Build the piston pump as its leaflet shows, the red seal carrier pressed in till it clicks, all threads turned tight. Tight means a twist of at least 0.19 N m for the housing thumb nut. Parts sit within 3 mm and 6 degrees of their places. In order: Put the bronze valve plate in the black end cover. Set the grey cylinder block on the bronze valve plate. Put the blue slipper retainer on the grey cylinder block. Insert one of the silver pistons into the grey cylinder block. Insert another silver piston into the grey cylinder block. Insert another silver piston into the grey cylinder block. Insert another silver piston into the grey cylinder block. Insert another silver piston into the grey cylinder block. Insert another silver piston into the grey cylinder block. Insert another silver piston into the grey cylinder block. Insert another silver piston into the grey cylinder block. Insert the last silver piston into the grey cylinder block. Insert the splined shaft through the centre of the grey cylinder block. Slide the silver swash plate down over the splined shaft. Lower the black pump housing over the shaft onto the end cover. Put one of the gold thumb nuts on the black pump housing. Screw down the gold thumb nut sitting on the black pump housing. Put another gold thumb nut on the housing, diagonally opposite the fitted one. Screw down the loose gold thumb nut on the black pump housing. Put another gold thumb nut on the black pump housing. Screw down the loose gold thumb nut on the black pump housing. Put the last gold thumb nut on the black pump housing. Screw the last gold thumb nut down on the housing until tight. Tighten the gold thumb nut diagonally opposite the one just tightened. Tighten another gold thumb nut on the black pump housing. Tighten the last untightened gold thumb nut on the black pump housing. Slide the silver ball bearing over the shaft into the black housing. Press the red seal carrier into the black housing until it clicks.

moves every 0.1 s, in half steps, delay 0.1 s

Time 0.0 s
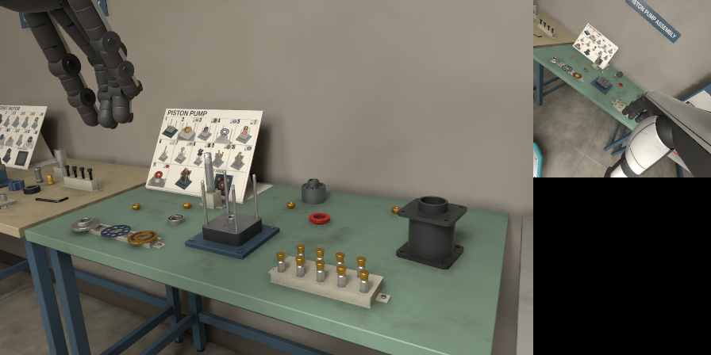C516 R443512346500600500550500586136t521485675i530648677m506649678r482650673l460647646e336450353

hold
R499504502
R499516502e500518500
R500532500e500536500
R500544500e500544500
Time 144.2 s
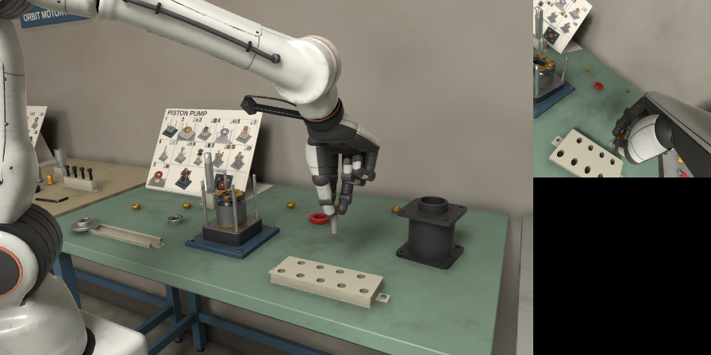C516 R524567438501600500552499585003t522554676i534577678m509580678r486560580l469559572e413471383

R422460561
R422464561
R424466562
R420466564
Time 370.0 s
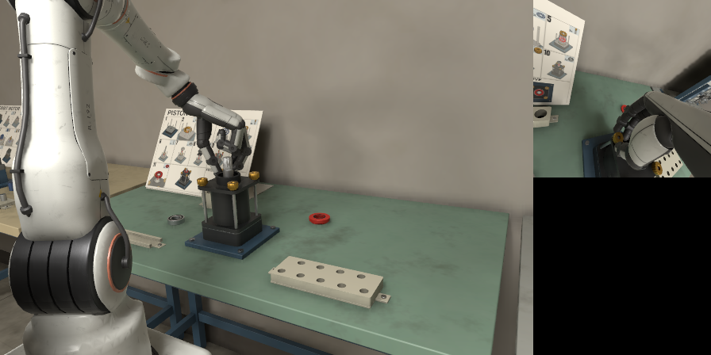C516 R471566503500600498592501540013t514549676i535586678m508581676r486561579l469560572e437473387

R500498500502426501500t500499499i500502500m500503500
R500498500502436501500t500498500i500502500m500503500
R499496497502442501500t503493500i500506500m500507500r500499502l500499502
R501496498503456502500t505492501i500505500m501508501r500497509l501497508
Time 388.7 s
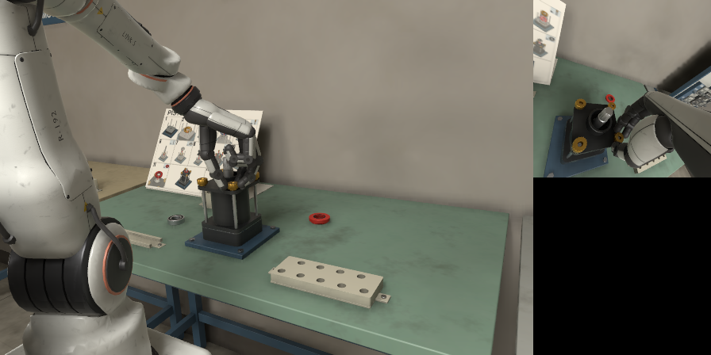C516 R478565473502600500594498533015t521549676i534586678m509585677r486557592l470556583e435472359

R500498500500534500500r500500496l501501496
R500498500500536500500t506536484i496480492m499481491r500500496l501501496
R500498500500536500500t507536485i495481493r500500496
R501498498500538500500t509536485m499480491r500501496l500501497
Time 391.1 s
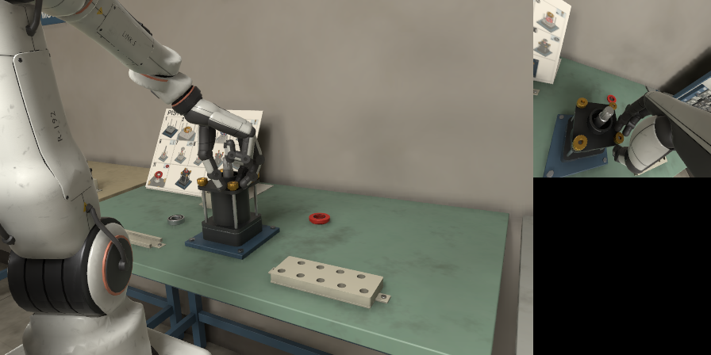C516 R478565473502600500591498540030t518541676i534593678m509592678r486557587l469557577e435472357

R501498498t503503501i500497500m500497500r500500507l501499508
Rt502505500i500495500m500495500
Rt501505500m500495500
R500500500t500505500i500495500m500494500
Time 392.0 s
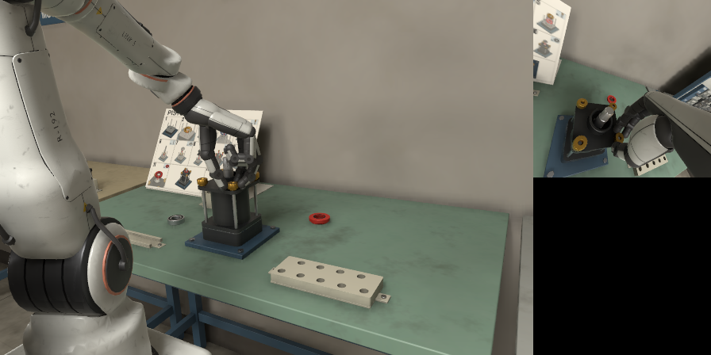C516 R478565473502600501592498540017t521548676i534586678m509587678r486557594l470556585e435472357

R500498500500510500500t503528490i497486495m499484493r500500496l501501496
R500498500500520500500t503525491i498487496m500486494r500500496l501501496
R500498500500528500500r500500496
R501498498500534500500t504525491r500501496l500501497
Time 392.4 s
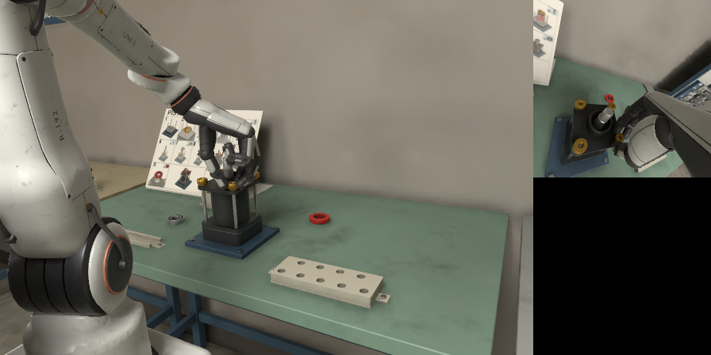C516 R478566474502600501595498530014t520550676i534585678m509586678r486557588l470557579e436472361

R499498497500536500500r499501496l500501497
R499498497498536499500t507527490m499484493r499501496l500501497
R499500497497536501500t509531488i496486495m499482492r499501496l500501497
R499500497499536502500t510535486i496484494m498480491r500501497l500501497
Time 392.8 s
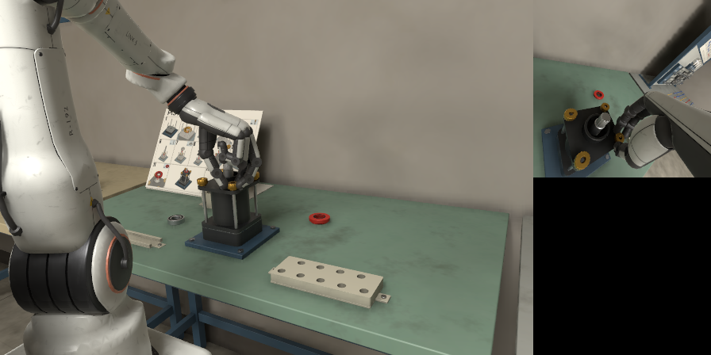C516 R478565474503600500600497504013t517550675i535584677m509586678r486558583l470558575e437471370

R501498498499536502500t512536485i496483493m498479490r500502497
R501498498497534501500l500501498
R502498497497530501500t514535485r500502499
R500498496500526500500
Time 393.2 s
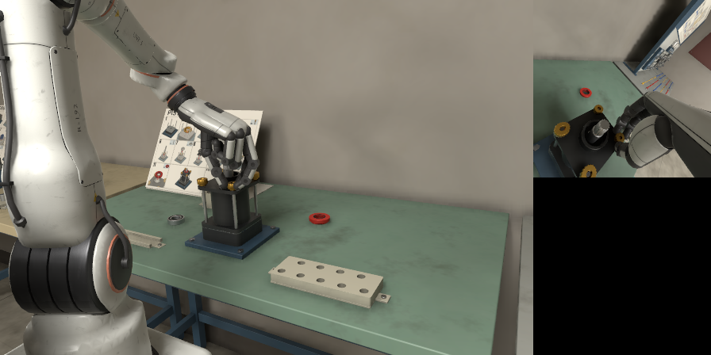C516 R478565474503600499598497478011t515552675i535583677m507586678r486560580l469559572e437472379

R501498494500520500500
R501498494499514502500t516535485r499501499
R501498494499510502500
Rt518535485
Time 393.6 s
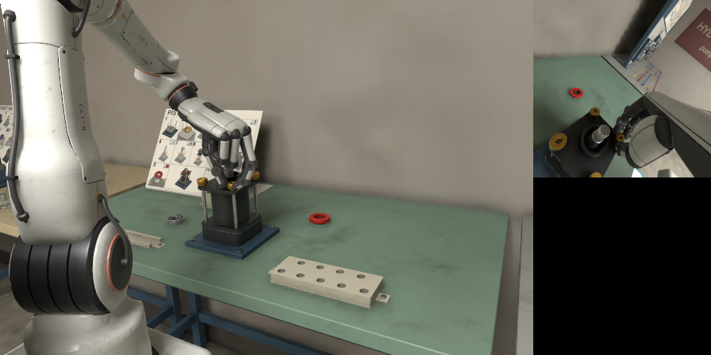C516 R478566474503600499594497467010t514552675i535582677m507586678r486561579l469560572e437472382

hold
hold
R501498494500496500500t510518494i497492497m501489495
R501498494500486500500t499500500i500499500m500499500
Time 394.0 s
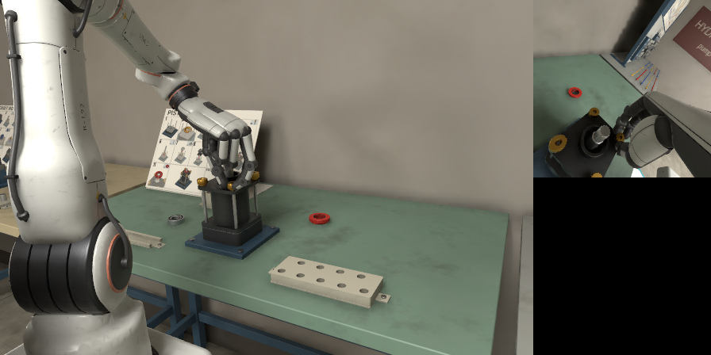C516 R478565474503600499595497468011t514552675i535582677m507586678r485561579l469560572e437472382

R501498494500458500500t500499500i500501500m500501500
R502500492499428502500t500499500i500502500m499501500
R502500492499412502500t500499500i500502500m500502500
R501498494502408501500t500499500i500502500m500503500
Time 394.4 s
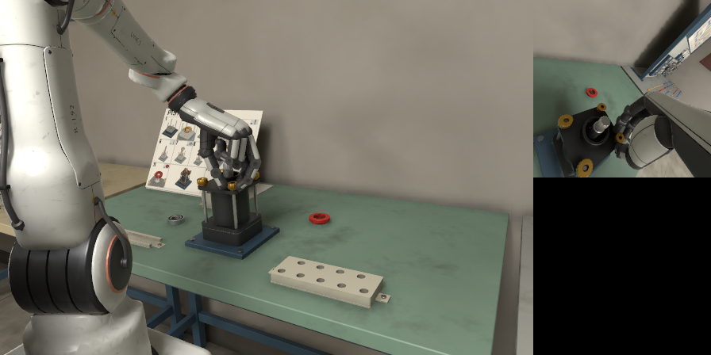C516 R478566474502600498599498515017t514549675i536586677m507588678r485561579l469560572e436471366

R500496496503442499500t503493500i499507500m501505500r500498505l501498505
R499496497504478498500t506492500i499508500l500498504
R500498500t506494501i498507501m502502500r500497510l501497508
Ri498501501r500499506l500499505
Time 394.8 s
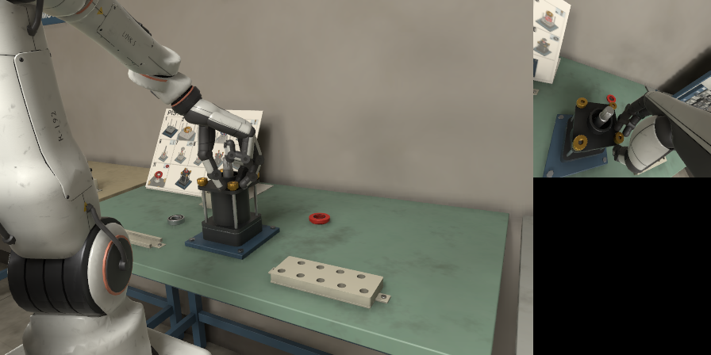C516 R478566473503600500592497540030t519541676i535594678m508592678r486559585l469557577e435472357

Rt502501501m501497500r500499509l501498508
Rt501505501i500494500m500494500l501499505
R500500500i500494500
Rt500505500i500494500m500494500
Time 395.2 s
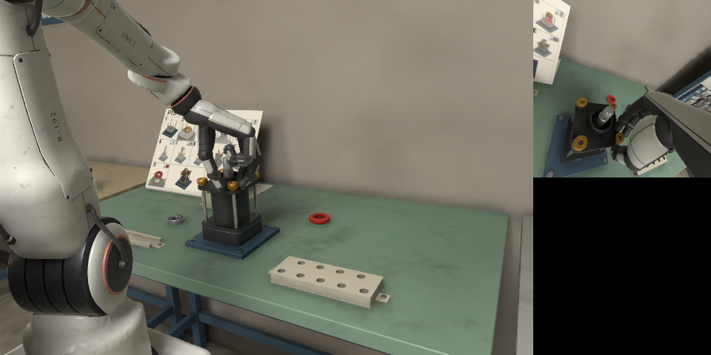C516 R478566473503600500592497540023t521545677i534589678m509588679r486558594l469555585e435472357

Rt500506500i500494500m500499500
Rt500506499i500494499m500500499
Rt500501499i500498499m500497498
Rt501513495i498493497m500490496r500500498l501500498
Rt503525491i497487495m499484494r500500496l501501496
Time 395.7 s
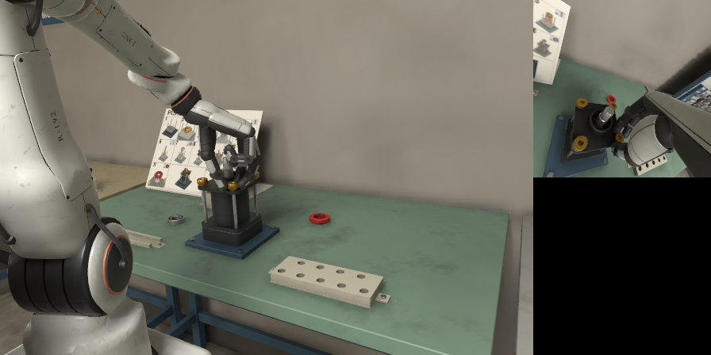C516 R478566473503600500592497540016t521548676i534586678m509587678r486558594l470555584e435472357

Rt504532488i497483494m499482493r500500496
Rt504533487i497483494m499482492r500500496l501501496
R501498498502508501500t504533487i497483494r500500496l501501496
R500498500502518501500t504534486i497483494m499482492r500501496
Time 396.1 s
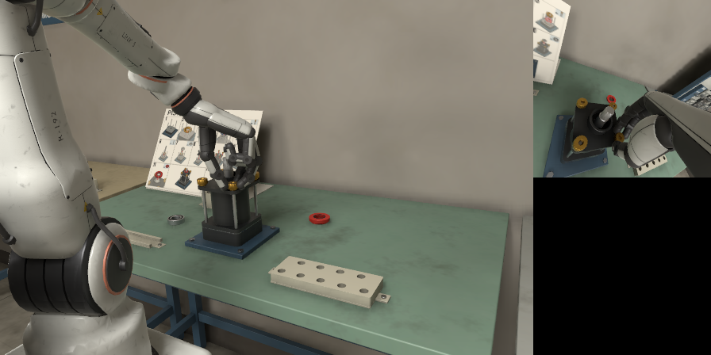C516 R478566473503600501593497537013t521550676i534584678m509585678r486558588l470557579e435472358

R500498500500528500500i496482494r500501496l500501497
R500498500499534502500t505535485m499481491r500501496l500501497
R501498498499536502500t507537484i496481493m500480491r500501496l500501497
R499498497498536499500r500501496l500501497
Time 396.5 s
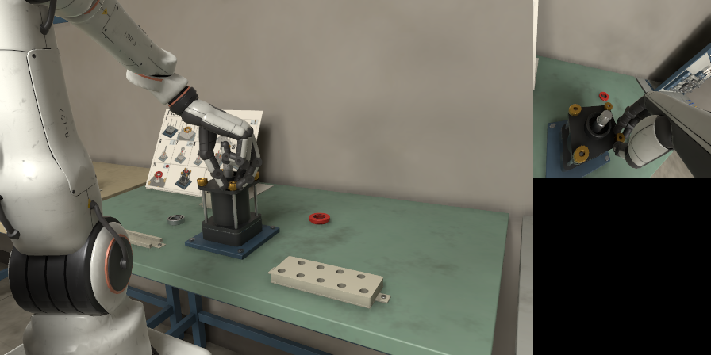C516 R478566474502600501599497515013t517550676i534583678m508586678r486559583l470558575e436471365

R499500497498538499500t510537484i496482493m499479490r500501497
R499500497499538502500
R500498496499536502500t513537484r499502498l500501499
R500498496499534502500
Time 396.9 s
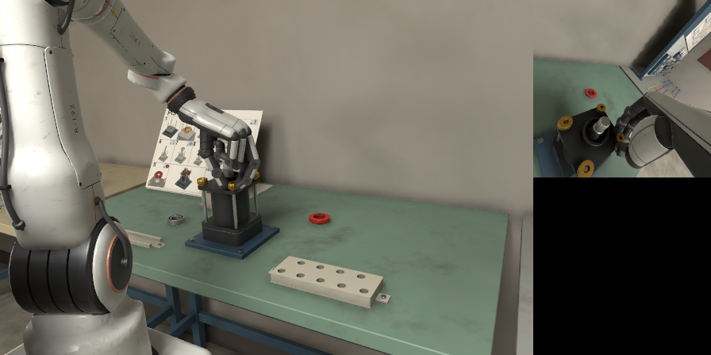C516 R478566474503600500599497488011t514551675i535582678m508586678r486560580l469559573e437471374

R500498496499530502500t515536485
R500498496499526502500
R501500494499522502500t516536485m500478489
R500498493499516502500
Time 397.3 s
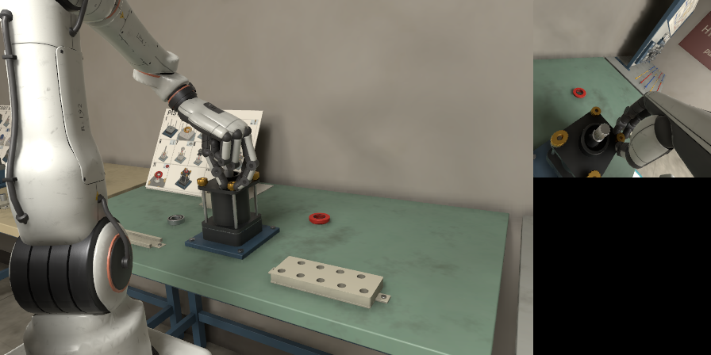C516 R478566474503600500595497469011t514551675i534582677m508586679r485561580l469560572e437472381

R500498493497510501500t518536485m499477489
hold
Rt519537484
hold
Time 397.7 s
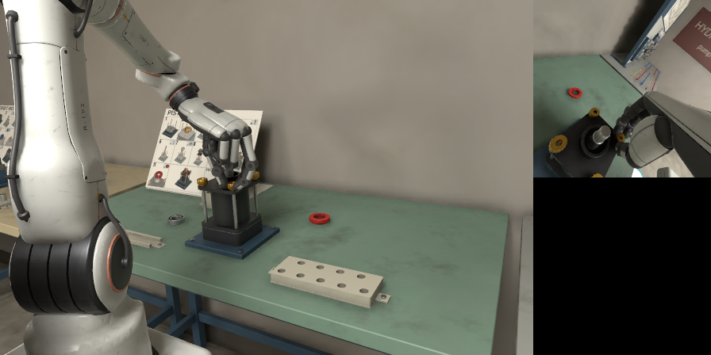C516 R478566475503600499594497467011t514551675i535581677m508587679r485561580l469560572e437472383

Rt516530488i496486494m500481491
Rt506512497i498495498m500492497
Rt500499500i500501500m500501500
Rt500499500
Rt501498500i500502500m500501500
Rt500498500i499501500m500502500
Rt501495500i499504500m500505500r500499501l500499501
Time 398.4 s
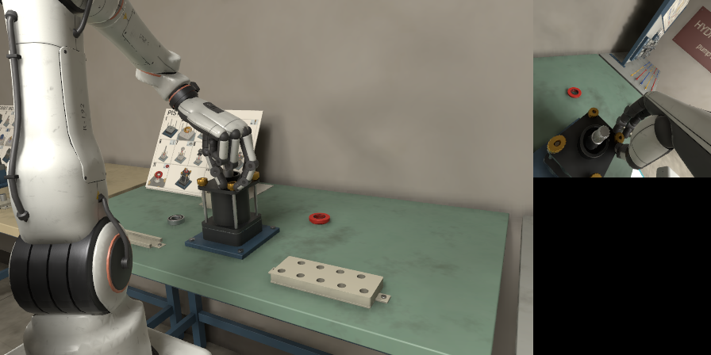C516 R478566474503600499594497465017t514549675i535585678m508588679r485561580l469560572e437472383

R499500497t504489500i500511499m500509499r500500505l501497504
Rt505485501i500518499m501513499r500498505l502496506
Rt505482501i499519499m501515499r500498510l501499506
Rt505484501i499511501m501509500l500499504
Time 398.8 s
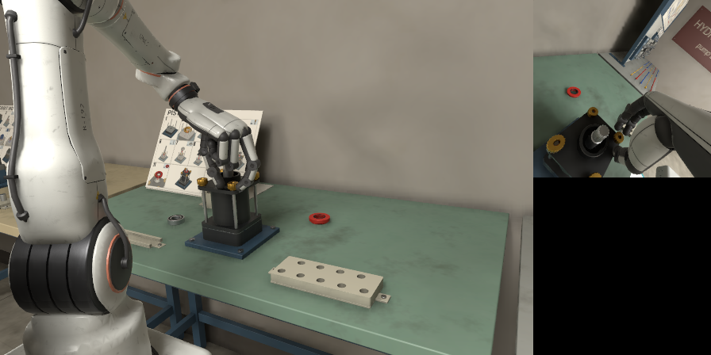C516 R477566474503600499594497465042t518537676i535600677m508600678r486559585l470556577e437472383

Rt504486501i499503501r500499507l500500502
Rt504491501r500500503l500500502
Rr500500502l501500502
R501500498l501500502
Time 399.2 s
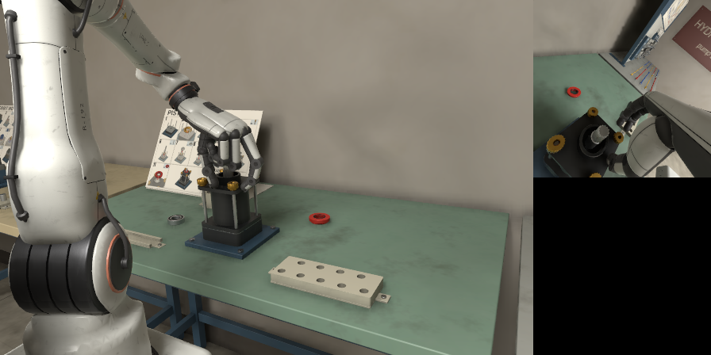C516 R478565474502600499594497465063t523523677i534607678m509607678r486558593l469556581e437472383

R501486498t500499500l501500502
R500470500t500501500l501500502
R496452502500498500500t498504500
R490444508500492500500t498505500l500499502
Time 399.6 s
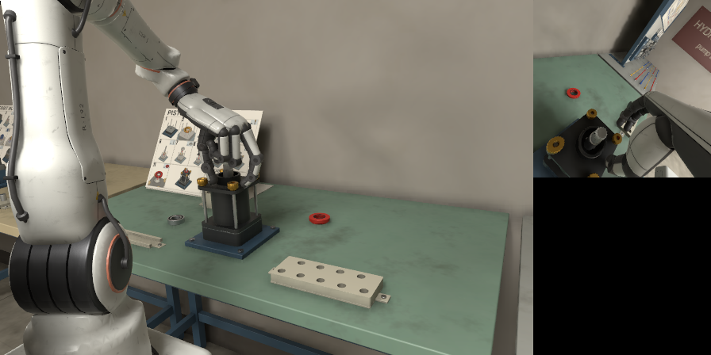C516 R477561474502600499594497465064t523522677i534606678m509607678r486558593l470556583e437472381

R477442523500484500500
R462446538500476500500
R451460548500468500500t500501500l501500500
R445478554500464500500
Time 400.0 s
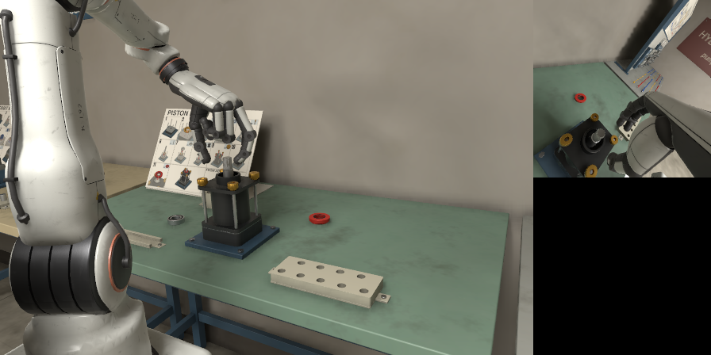C516 R471549480503600499598497479059t521526677i534606678m509607678r486558593l469555585e436472381

R443492557502462501500
R442498559501460503500
R443504557501462503500
R444510555503462502500
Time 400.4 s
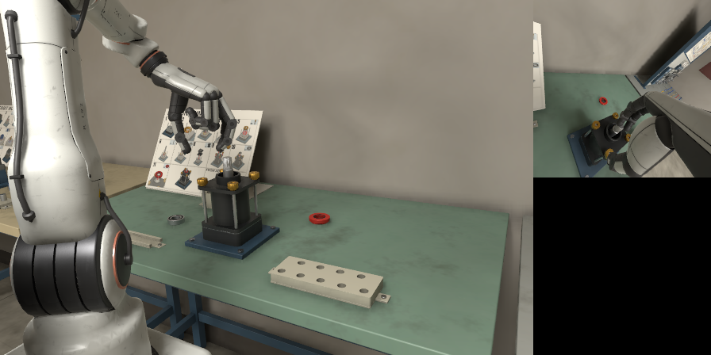C516 R459547493503600498600497508059t522526677i534606678m509607678r486558593l470555585e435473385

R444516555503462502500
R447522555503462502500
R448532553502462504500
R450540549502462504500
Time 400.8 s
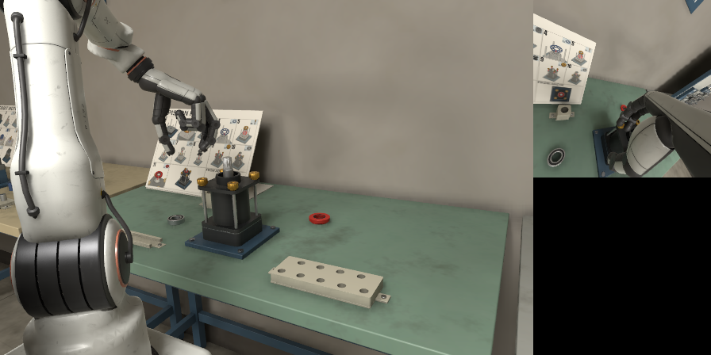C516 R446552506503600499593497536059t522526677i534606678m509607678r486558593l470555585e433474390

R458550543503462502500
R462558538503462502500
R468566530503462502500
R473572526503462502500
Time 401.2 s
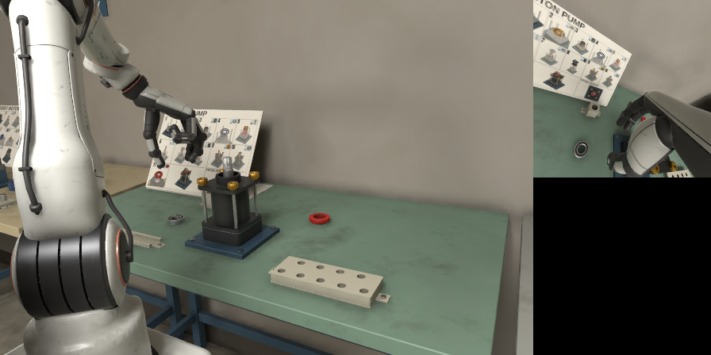C516 R437563516503600499579498561059t522526677i534606678m509606678r486558593l470555585e432475394

R479578520502462504500
R485582514502462504500
R492584509503470502500
R495586504503478502500
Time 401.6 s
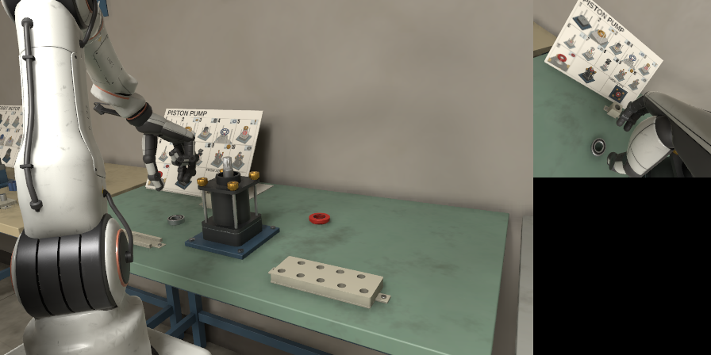C516 R432581520502600499559499581059t522526677i534606678m509606678r486558593l470555585e432476398

R497574501503488502500
R501556498
R502530497
R502510497502500501500
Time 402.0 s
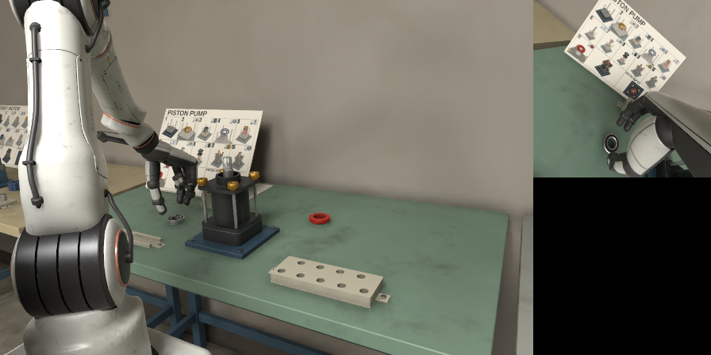C516 R432595521502600500552499585059t522526677i534606678m509606678r486558593l470555585e431478403

hold
hold
hold
R499514497
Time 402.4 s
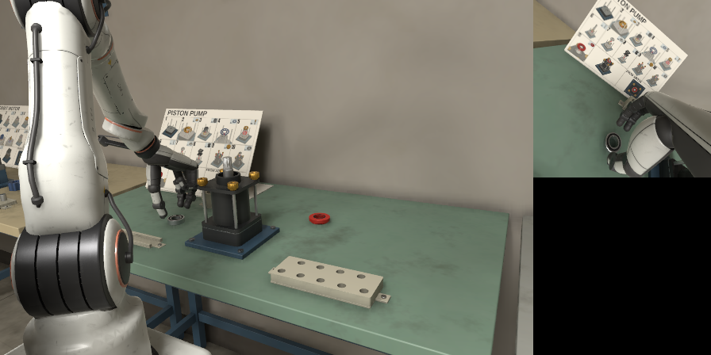C516 R432596521502600501552499585059t522526677i534606678m509606678r486558593l470555585e431478403

R499528497
R500530496
R500522496
R499518497501500503500
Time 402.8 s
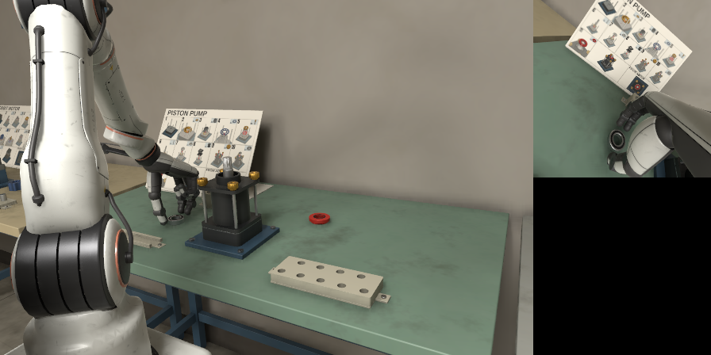C516 R432602521502600500552499585059t522526677i534606678m509606678r486558593l470555585e431479406

R498512499
R501506498
R502506497t501501500
R502506497501500498500
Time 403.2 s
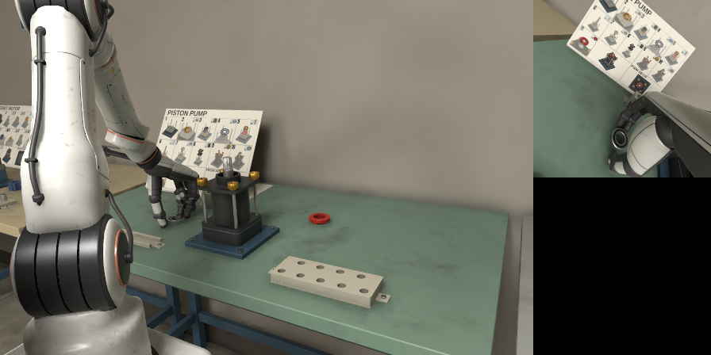C516 R431603521500600500552500585059t521526677i534606678m509606678r486558593l470555585e431479406

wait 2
Rt501503500i500497500m500497500
Rt501505500i500494500m500495500
Rm500495500
Ri500494500m500495500
Rt501506500i500494500m500495500
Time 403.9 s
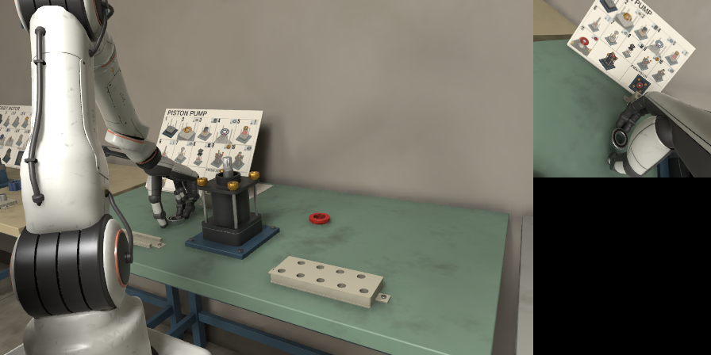C516 R431603521500600500552500585053t520527677i534601678m509602678r486558593l470555585e431479406

Ri500494500m500495500
Rt501507500i500494500m500495500
Rt501507500i500494500m500494500
Rt501508500i500494500m500494500
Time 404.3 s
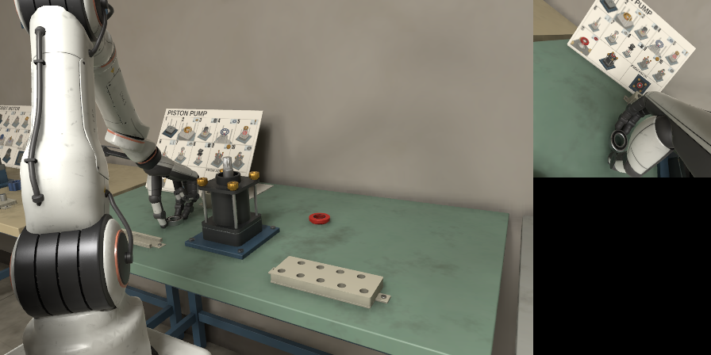C516 R431603521500600500552500585046t520528677i534595678m509596678r486558593l470555585e431479406

Rt501509499i500493499m500494499
Rt501505499i500493499m500499499
Rt501511498i499497499m500497499l500500499
Rt502518497i499495499m500495498r500500496l500501497
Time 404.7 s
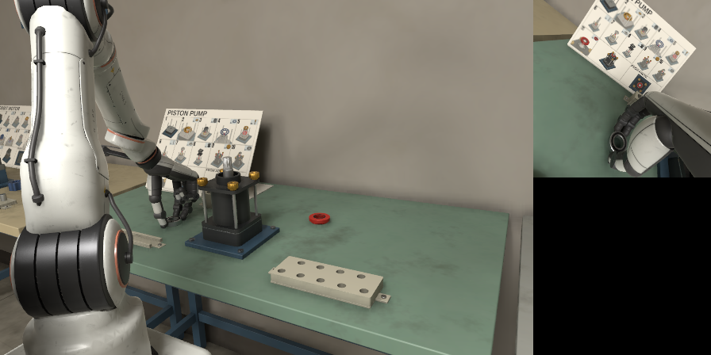C516 R431603521500600500552500585041t520528677i534589678m509592678r486558593l470555585e431479406

Rt503525495i498493497m500492497l501501496
R505504499t503523495r500500496l501501496
R505494499i498491497r500500496l501501496
R503480499t502522496r500501496
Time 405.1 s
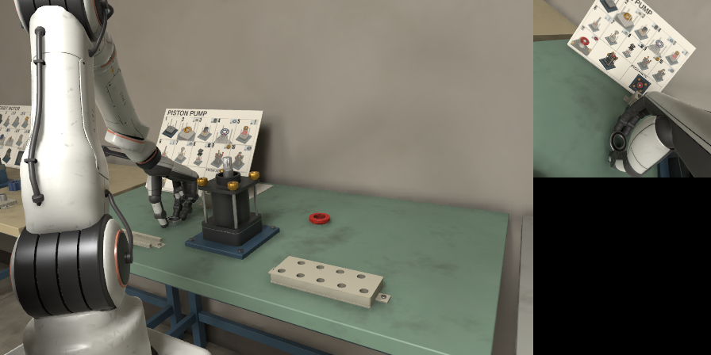C516 R431603521500600500552500585039t521531677i534590678m509591678r486558589l470556580e431479406

R503464499m499491497r500501496l501501497
R504450498r500501496l500501497
R506436494
R510422492m500491497r500501496l500501497
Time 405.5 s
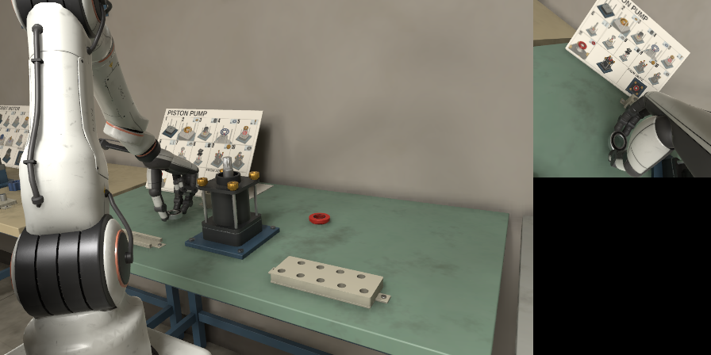C516 R432595521501600501552499585038t521532677i534591678m508592678r486558584l470558576e432477401

R518412485
R527406479t501520496r499501497l500501497
R535406472
R544412465r499502498
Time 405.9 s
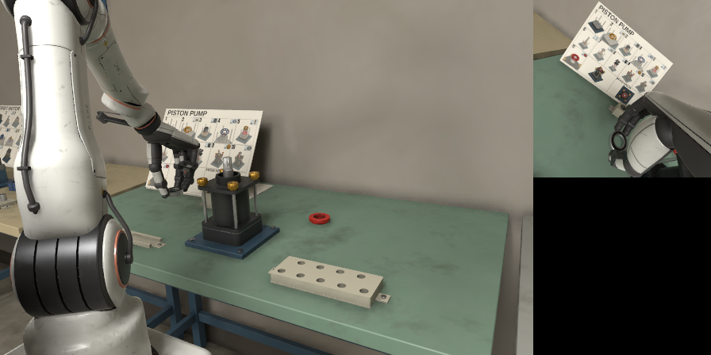C516 R436576517501600501552498585038t521532677i534591678m509592678r486559580l469559573e434473388

R552422459
R561430452
R565440448
R571446447
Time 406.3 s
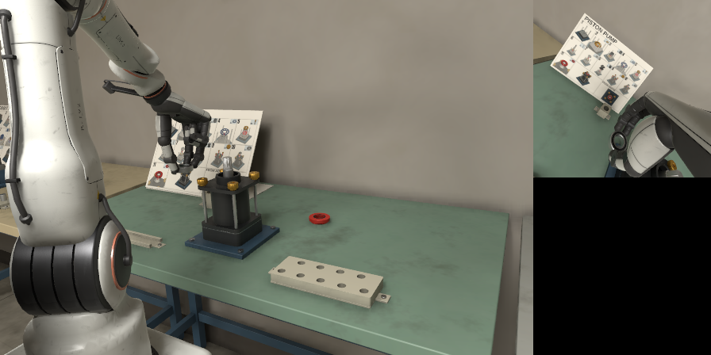C516 R448560508501600501552498585038t521532677i534591678m509592678r485561579l469559572e436471374

R576450443497500501500
R573454443
R564462450
R556470456
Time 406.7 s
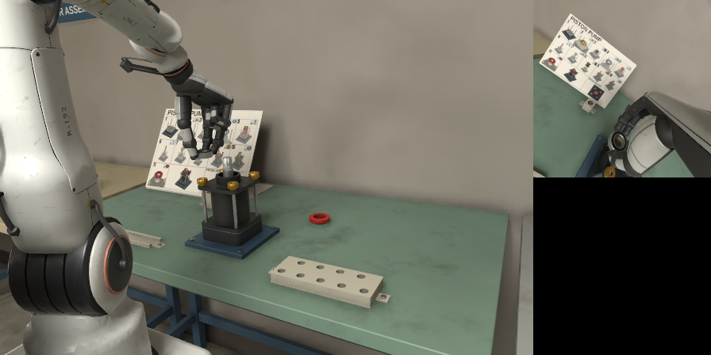C516 R463549496500600501552499586038t521532677i534591678m509592678r485561579l469559572e435472362

R544482465
R537490473
R526502480
R517512487
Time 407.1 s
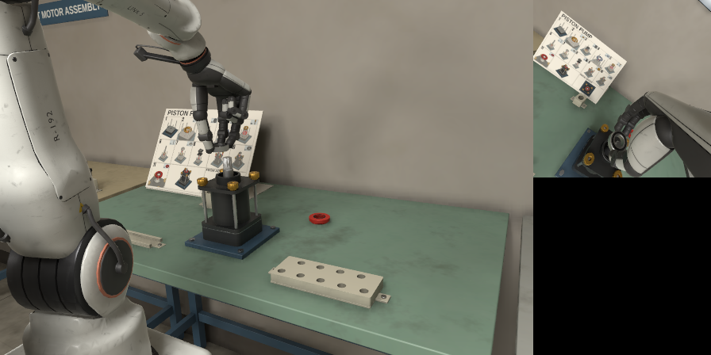C516 R472546489500600501552500585038t521532677i534591678m509592678r485561579l469559572e433472358

hold
R501504498
hold
hold
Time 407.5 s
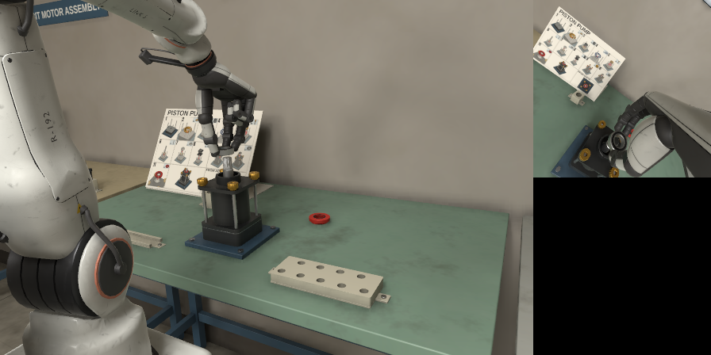C516 R474548488500600500552500585038t521532677i534591678m509592678r485561579l469559572e433472358

R501498498
hold
Rt500520496
R503498502
R507500504501500498500
